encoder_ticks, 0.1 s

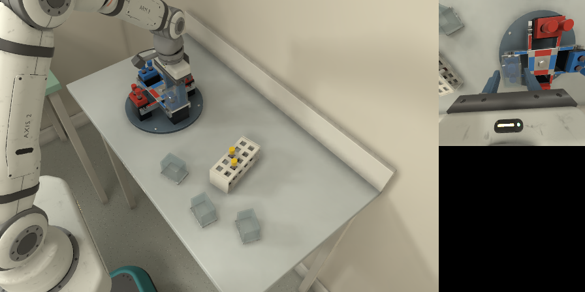R joints -30 30 102 0 47 24, 525 266 114, 1 0 -100, -9 100 0, 52. Torso joints 515. Base. Camera 230 -432 818, 33 52 -79, 85 -53 1
1709,2395,3210,2047,2581,2326,52,515,0,0,2048

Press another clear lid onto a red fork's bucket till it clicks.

1718,2368,3204,2053,2619,2297,60,515,0,0,2048
